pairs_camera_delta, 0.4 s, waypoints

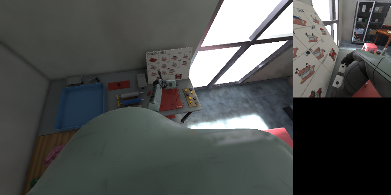R 216 -139 1095, 1 -9 100, 100 2 -1, 101, tips 19 -4 148, 30 116 150, 8 116 150, -14 48 80. Base. Camera 1751, 0 -45 -89

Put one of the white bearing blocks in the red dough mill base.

position x=+0 y=+0 z=+0 rotation rx=+0.1 ry=-0.4 rz=-0.7 grip=-31 thumb thumb_x=+0 thumb_y=+12 thumb_z=+0 index index_x=+0 index_y=-13 index_z=+0 middle middle_x=+0 middle_y=-10 middle_z=+0 ring ring_x=+0 ring_y=+0 ring_z=+0
